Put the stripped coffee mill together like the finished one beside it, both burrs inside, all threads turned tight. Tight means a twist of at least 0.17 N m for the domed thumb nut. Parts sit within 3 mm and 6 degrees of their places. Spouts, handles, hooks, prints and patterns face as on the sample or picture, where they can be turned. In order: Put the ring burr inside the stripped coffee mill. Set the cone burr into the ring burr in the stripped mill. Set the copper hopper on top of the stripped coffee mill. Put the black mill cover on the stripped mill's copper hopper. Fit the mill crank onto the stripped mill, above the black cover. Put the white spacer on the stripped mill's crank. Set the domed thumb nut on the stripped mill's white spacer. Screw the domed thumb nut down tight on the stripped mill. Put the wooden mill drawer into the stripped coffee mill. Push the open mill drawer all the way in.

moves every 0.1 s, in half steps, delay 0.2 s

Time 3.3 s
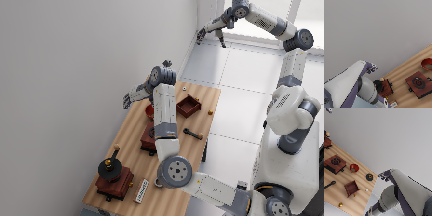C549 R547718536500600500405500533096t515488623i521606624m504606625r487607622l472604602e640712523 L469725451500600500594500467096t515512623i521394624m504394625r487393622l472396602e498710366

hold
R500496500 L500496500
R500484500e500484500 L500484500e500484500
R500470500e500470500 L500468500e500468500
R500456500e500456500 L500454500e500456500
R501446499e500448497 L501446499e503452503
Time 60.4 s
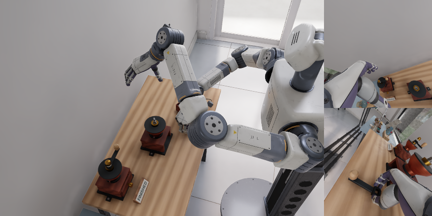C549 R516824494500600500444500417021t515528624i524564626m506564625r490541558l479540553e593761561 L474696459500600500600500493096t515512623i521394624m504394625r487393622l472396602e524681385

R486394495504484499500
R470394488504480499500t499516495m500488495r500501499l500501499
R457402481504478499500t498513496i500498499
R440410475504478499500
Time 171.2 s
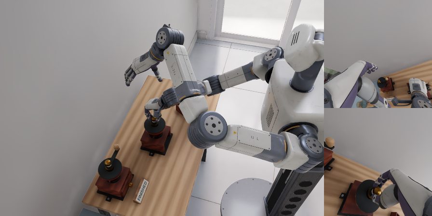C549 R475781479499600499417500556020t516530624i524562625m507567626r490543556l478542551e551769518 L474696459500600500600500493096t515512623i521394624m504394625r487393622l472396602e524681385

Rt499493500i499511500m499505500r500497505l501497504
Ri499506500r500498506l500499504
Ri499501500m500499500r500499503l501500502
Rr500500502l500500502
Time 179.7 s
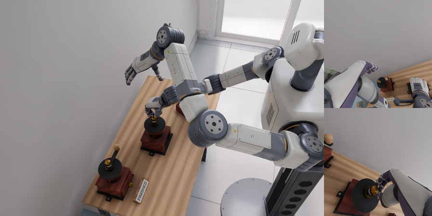C549 R476782482500600500416500555000t504545618i523562625m504552622r490543556l478542551e552769519 L474696460500600500600500493096t515512623i521394624m504394625r487393622l472396602e524681385

R500498480499500499500i496477491m504485492
Ri498477490
Rt514521488m503481489
Ri497478490m502480489
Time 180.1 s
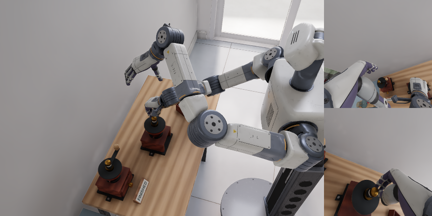C549 R475781482500600500421500561000t505551617i519559625m501556625r490543556l478542551e551768517 L474696460500600500600500493096t515512623i521394624m504394625r487393622l472396602e524681385

R503504486t511511495i497485494m501486493r500499502l500499501e499498504
R500502494t507490504i499501499m499502498r500499504l501497503
R501502496t504472507i500513501m500514500r500498508l501498507
R501504493t504470507i501516501m500515500r500499505l501499504
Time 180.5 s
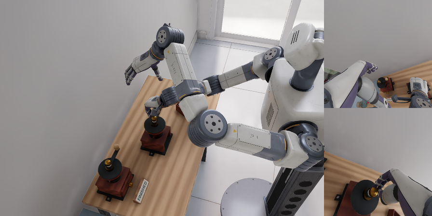C549 R475781482500600500421500562000t508552617i524557625m507557626r490543556l478542551e551768517 L474696460500600500600500493096t515512623i521394624m504394625r487393622l472396602e524681385

Rt505466507i501513501l500500503
Rt508467506r500500502l500500502
Rt512468504
R498502493500500500500t506492501r500500502
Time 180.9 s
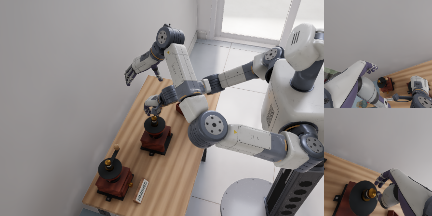C549 R475781483500600500420500561029t508528623i524572626m506572625r490541563l478539557e551768518 L474696459500600500600500493096t515512623i521394624m504394625r487393622l472396602e524681385

Rt500506500r500500502l501500501
R501498501500498500500t498511500
R503500500500486500500r500499501
R501500496500472500500
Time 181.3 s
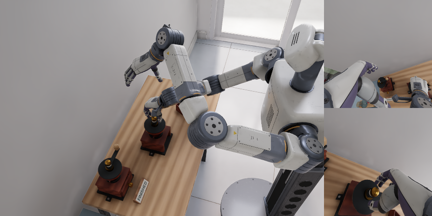C549 R475781481500600500420500560043t516515625i524573626m506573625r490541566l479539559e551768518 L474696459500600500600500493096t515512623i521394624m504394625r487393622l472396602e524681385

R501502493500464500500t499502500
R501500496500460500500
R503500494500460500500
R501500496499462501500
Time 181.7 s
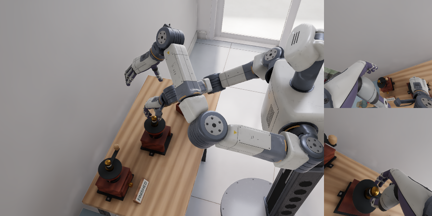C549 R476781481500600500411500546038t516520625i524573626m506573625r490540566l479539559e553768521 L474696459500600500600500493096t515512623i521394624m504394625r487393622l472396602e524681385

R501500496499462501500
R500500497500462500500
R500500500500462500500
R500500500500462500500
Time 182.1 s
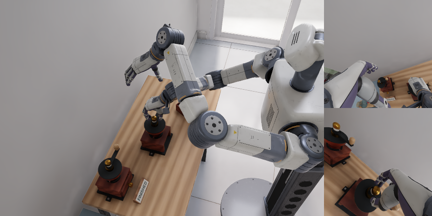C549 R476781480500600500401500516037t515521625i524573626m506573625r490540566l479539559e556768528 L474696459500600500600500493096t515512623i521394624m504394625r487393622l472396602e524681385

R500500500500462500500
R500500500499462499500e506486528
R501500501497462500500
R500500500499462501500
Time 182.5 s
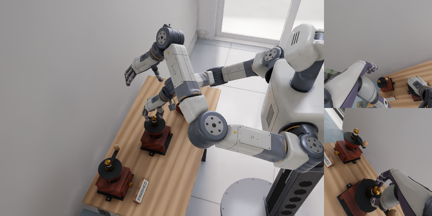C549 R476781479500600500401500488037t515521625i524573626m506573625r490540566l479539559e557765534 L474696459500600500600500493096t515512623i521394624m504394625r487393622l472396602e524681385

R500500500500462500500
R500498500500462500500
R499500501500462500500
R500500500500462500500
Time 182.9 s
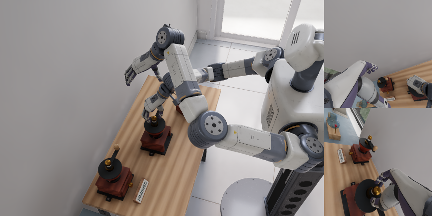C549 R476781480500600500408500461037t515521625i524573626m506573625r490540566l479539559e558763538 L474696459500600500600500493096t515512623i521394624m504394625r487393622l472396602e524681385

R500500500500462500500
R500500500500464500500
R500500500499476501500
R500500500
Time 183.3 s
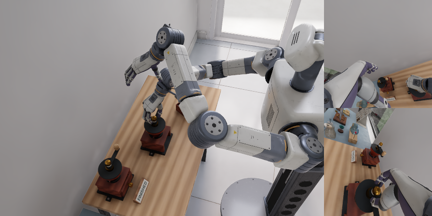C549 R476781480500600500420500440037t515521625i524573626m506573625r490540566l479539559e557761539 L474696459500600500600500493096t515512623i521394624m504394625r487393622l472396602e524681385

hold
hold
hold
R500502500500500497500t500506500i500494500m500495500
hold
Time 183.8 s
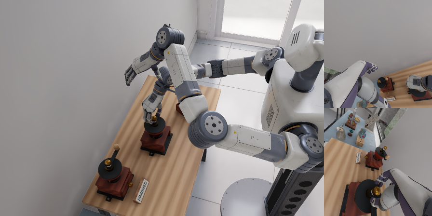C549 R476781480499600500427499432037t515521625i524573626m506573625r490540566l479539559e557760539 L474696459500600500600500493096t515512623i521394624m504394625r487393622l472396602e524681385

Rt500506500i500493500m500495500
Rt500506500i500493500m500494500
Rt500506500i500493500m500495500
Rt500505500i500493500m500499500
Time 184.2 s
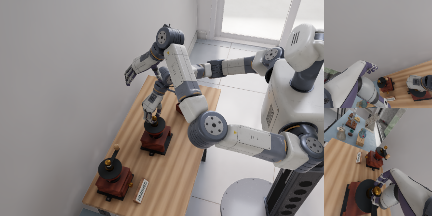C549 R476782480501600500427500432025t515527625i524566626m506567626r490540566l479539559e557760539 L474696459500600500600500493096t515512623i521394624m504394625r487393622l472396602e524681385

Rt501507498i499496498m500496498
Rt502518494i498491496m499491496r500500497l500500498
Rt503527489i497487494m499487494
Rt503528488i498486495m499486494r500500497l501500497
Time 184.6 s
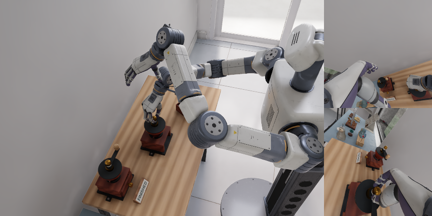C549 R476781480501600500427500432020t515529625i524563626m506565626r490540566l479539559e557760539 L474696459500600500600500493096t515512623i521394624m504394625r487393622l472396602e524681385

Rt503528489i498485495r500500497
Rm500486494r500500497l501501498
Ri497485495r500500497l500500498
Rr500500497l500500498
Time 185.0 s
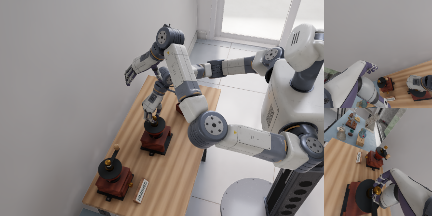C549 R476782480501600500427500432017t515531624i525562625m505564625r490540562l479539556e557760539 L474696459500600500600500493096t515512623i521394624m504394625r487393622l472396602e524681385

R500498500500504500500
R500498500500520500500r500501497l500501498
R500498500501536501500
R499498501501546501500
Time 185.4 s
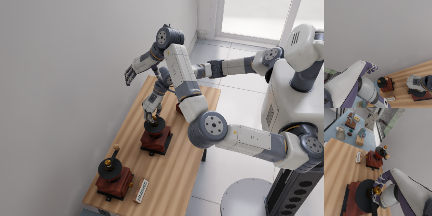C549 R476782480501600499423500436018t514531624i525562625m506564625r490540559l479540553e557761539 L474696459500600500600500493096t515512623i521394624m504394625r487393622l472396602e524681385

R499498501500548500500t506528489r500501499l500501499
R499498501500544500500
R497498503500536500500
R497500506501526499500t507528489i497489496m499484494r500501499l500501499
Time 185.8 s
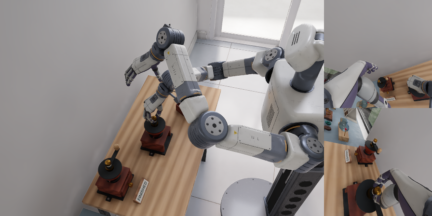C549 R476782479500600499408500460017t511531624i525560625m506566625r490541557l478541552e558763538 L474696459500600500600500493096t515512623i521394624m504394625r487393622l472396602e524681385

R496498507501516499500
R497498509501510501500
R497500509501510501500t508528489m499483493r499501500
R499500501499498499500
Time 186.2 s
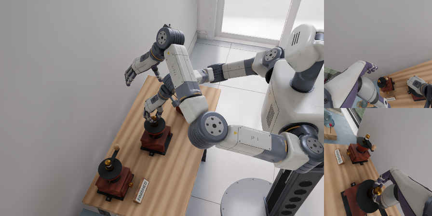C549 R476781479501600499403500475016t513531624i524559625m507566626r490542556l478542551e558764536 L474696459500600500600500493096t515512623i521394624m504394625r487393622l472396602e524681385

hold
R499500504
hold
hold
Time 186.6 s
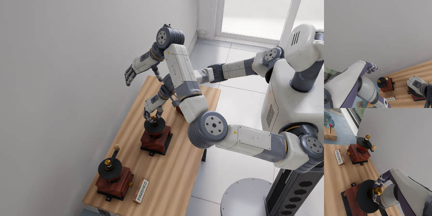C549 R476782478501600498403500474016t513531624i524558625m507566626r490543556l478542551e558764535 L474696459500600500600500493096t515512623i521394624m504394625r487393622l472396602e524681385

R500500500500500500500
Rt509528489m499482492
hold
hold
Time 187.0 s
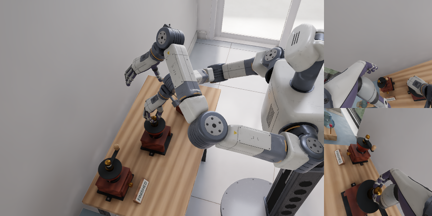C549 R476782478500600499403500474016t513531624i524558625m507566626r490543556l478542551e558765536 L474696459500600500600500493096t515512623i521394624m504394625r487393622l472396602e524681385

Rt500524490i498490496m498481492
Rt494515493i498491497m499485494
Rt494508496m499486495
Ri499492497
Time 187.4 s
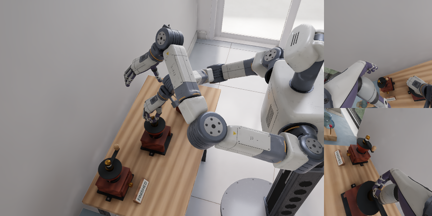C549 R475782477500600498403500474000t525549618i523555624m506562625r490543556l478542551e558765535 L473697458500600500600500493096t515512623i521394624m504394625r487393622l472396602e524681385

Rt494504497i499494497m499488495l501499501
Rt492492501i500502500m500495497r500500502
Rt491478504i500510501m501503499r500498507l501497505
Rt491474506i501513502m501506500r500498508l501498508
Rt489473507
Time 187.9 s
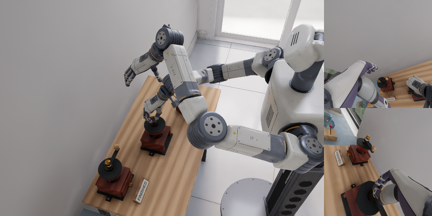C549 R475781477500600498403500474000t525549617i523558625m506562625r490542557l478541551e557765535 L473697459500600500600500493096t515512623i521394624m504394625r487393622l472396602e524681385

Rt489478505i501504501m500504501r500499503
Rt496493502r500500502
Rt501502500i500499499
R500490497t502494499i500510499m500510499
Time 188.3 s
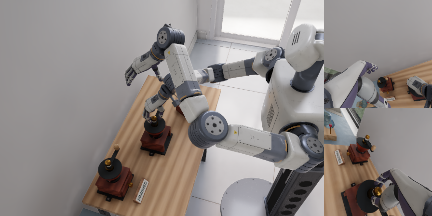C549 R476781479500600498403500474035t513519624i524570627m506569626r490540565l479539559e558765536 L474696459500600500600500493096t515512623i521394624m504394625r487393622l472396602e524681385

R500474500t502493499
R500452503t501494500
R501430501501498501500
R506426506500496503500
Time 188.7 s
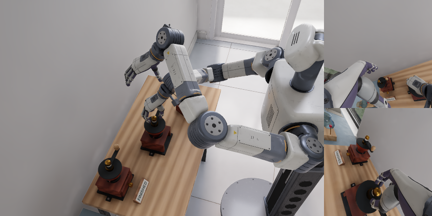C549 R476779479501600499403500474047t515516624i524577626m506577625r490540566l479539559e557764536 L474696459500600500600500493096t515512623i521394624m504394625r487393622l472396602e524681385

R513448515499492504500
R529478534499490504500
R545504555499490504500
R559520571496490504500
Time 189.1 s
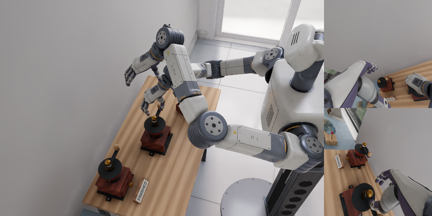C549 R477766480499600498404498471051t515514624i524580626m506579625r490540566l479539559e554759537 L474696459500600500600500493096t515512623i521394624m504394625r487393622l472396602e524681385

R567528580494488506500
R572530584496486507500
R573530585497486506500
R572530584497488506500
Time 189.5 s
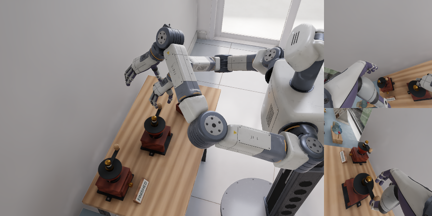C549 R490770496494600496407493463051t515514624i524580626m506580625r490540566l479539559e576760555 L474696459500600500600500493096t515512623i521394624m504394625r487393622l472396602e524681385

R573532585497488506500
R565528577497488506500
R555522564497490506500e597418550
R546520553499492504500e578412540
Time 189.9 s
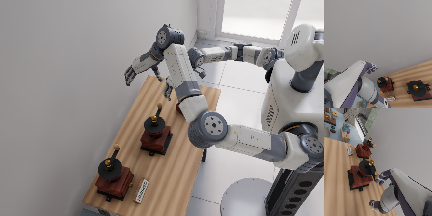C549 R505776513490599493412488455051t515514624i524580626m506580625r490540566l479539559e603751569 L474696459500600500600500493096t515512623i521394624m504394625r487393622l472396602e524681385

R543518550497492503500e567424526
R540518548497492503500e565476505
R542520549497492503500e566532484
R544522552499492504500e568558471
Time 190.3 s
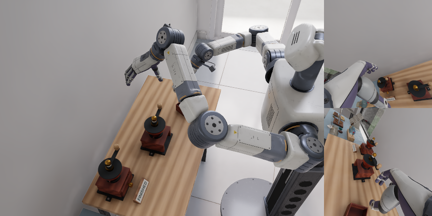C549 R515779524487599490415484449051t515514624i524580626m506580625r490540566l479539559e618737575 L474696459500600500600500493096t515512623i521394624m504394625r487393622l472396602e524681385

R553526563499490504500e575558464
R562532574499488504500
R557548567497488506500
R542566549497488506500
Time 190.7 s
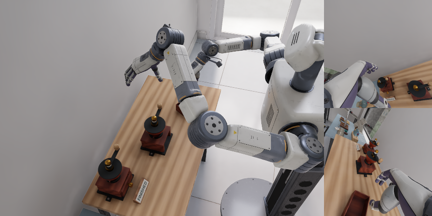C549 R523783534484598488419480445051t515514624i524580626m506580625r490540566l479539559e629746570 L474696459500600500600500493096t515512623i521394624m504394625r487393622l472396602e524681385

R523586528497488506500
R506594511499490504500
R500582503
R500558500
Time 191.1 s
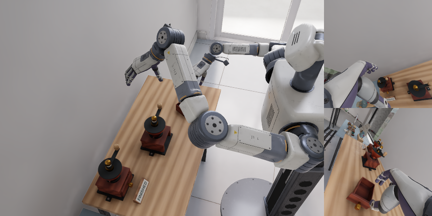C549 R533796545481597484425475439051t515514624i524580626m506580625r490540566l479539559e638756562 L474696459500600500600500493096t515512623i521394624m504394625r487393622l472396602e524681385

R501532499
hold
hold
hold
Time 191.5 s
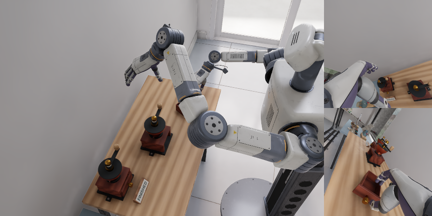C549 R533809545480597484427474437051t515514624i524580626m506580625r490540566l479539559e637761559 L474696459500600500600500493096t515512623i521394624m504394625r487393622l472396602e524681385

R499508501
R499518501
R500530500
R501536499
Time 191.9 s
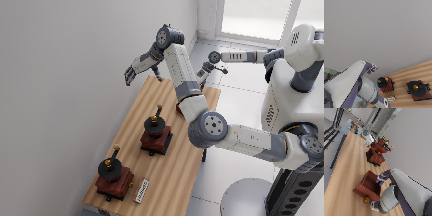C549 R532811545480597484426475437051t515514624i524580626m506580625r490540566l479539559e637762558 L474696459500600500600500493096t515512623i521394624m504394625r487393622l472396602e524681385

R500540500
R497538500t500506500i500495499m500496500
R500532500
R500524500i500495500m500496500
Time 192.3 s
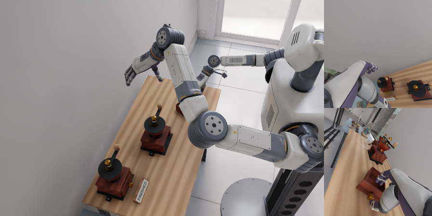C549 R532818545481597484426475437050t515514624i524580626m506579625r490540566l479539559e636765556 L474696459500600500600500493096t515512623i521394624m504394625r487393622l472396602e524681385

R500512500t500504500i500496500m500496500
Ri500496500m500496500
Rt500503500i500496500m500496500
Rt500503500i500496500m500496500
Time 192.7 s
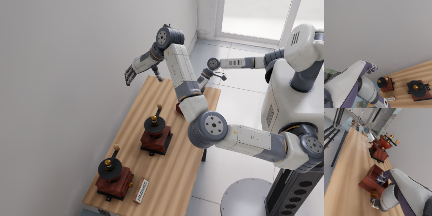C549 R532822545480597484427475437037t515521624i524572625m506573625r490540566l479539559e635767555 L474696459500600500600500493096t515512623i521394624m504394625r487393622l472396602e524681385

Rt500503500i500496500m500496500
Rt500504500i500496500m500496500
Rt499500500i499500500m500501500
Rt500510498i499496499m500497499r500500499l500500499
Rt502520495i499491498m499492497r500500497l500500497
Rt503527492i499487497m499488496
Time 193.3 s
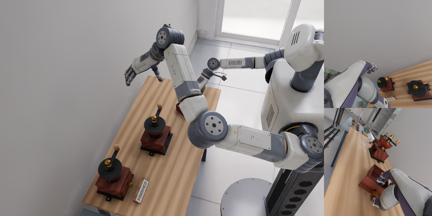C549 R532822545480597484426475437031t515523624i524569625m506569625r490540566l479539559e635767555 L474696459500600500600500493096t515512623i521394624m504394625r487393622l472396602e524681385

R500498500t503525492r500500497l501500497e501494504
R500484497t503526492i498486496m500486495r500500497l501501498e503488508
R503466494l501501498e510484510
R508450480499506501500i498486496r500500497l500500498e524478507
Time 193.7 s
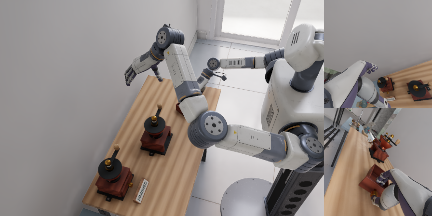C549 R532822545481597484426475437027t515526624i524568625m506569625r490540562l479540556e636766556 L474696459500600500600500493096t515512623i521394624m504394625r487393622l472396602e524681385

R515446459499512501500l500500498e541476501
R526460430500520500500m499488496r500501497l500500498e554484488
R531480408500528500500e560498470
R530494395500532500500t502527491r500501498l500501498e557520450
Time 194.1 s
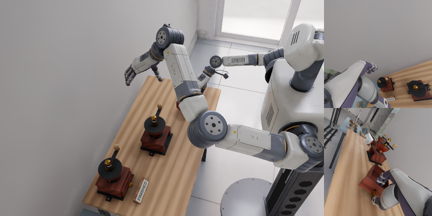C549 R534812539479597485423474442027t515525624i523567625m507568625r490540559l479540553e643762556 L474696459500600500600500493096t515512623i521394624m504394625r487393622l472396602e524681385

R525496385499532501500e551548419
R514496385499534501500e538580381
R503496385499536501500r500501499l500501499e522594346
R490498387500536500500e503594322
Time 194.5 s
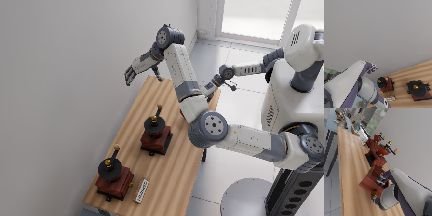C549 R540811517477597490412474460027t515525624i523567625m506568625r490541557l478541551e654771539 L474696459500600500600500493096t515512623i521394624m504394625r487393622l472396602e524681385

R480498389500534500500e488574326
R468498390500534500500e471556349
R460498394500534500500e457540377
R452498400501534499500e446532397
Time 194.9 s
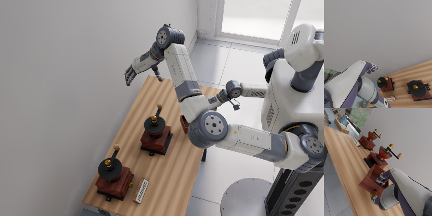C549 R538811493475597495405474484027t515525624i523567625m506568625r490542556l478542551e652787504 L474696459500600500600500493096t515512623i521394624m504394625r487393622l472396602e524681385

R448500407501532501500e438526415
R451510424501526501500e444520446
R462524441501518501500e454514475
R478534468500510500500e472510509
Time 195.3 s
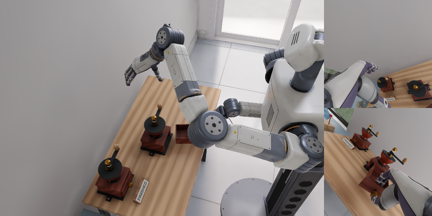C549 R529810475475597501403474505027t515525624i523567625m506568625r490542556l478542551e643792489 L474696459500600500600500493096t515512623i521394624m504394625r487393622l472396602e524681385

R491536489500504500500e486506528
R499524499e495504526
Re497502511
hold
